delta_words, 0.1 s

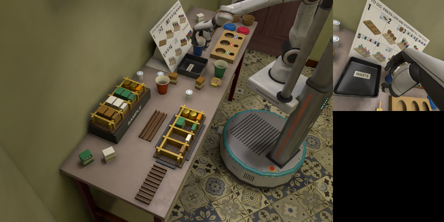R 224 1049 1481, 0 100 -1, -73 1 68, 45, tips 21 33 176, 34 100 178, 9 100 178, -14 58 93, -30 56 84. Base. Camera 1188, 1 75 67, 100 -1 0

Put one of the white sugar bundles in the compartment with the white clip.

R right 11 away 54 tipaway 1 cw 2 close 1t500500500i500500500m500500500r500500499l500500500 B500500500
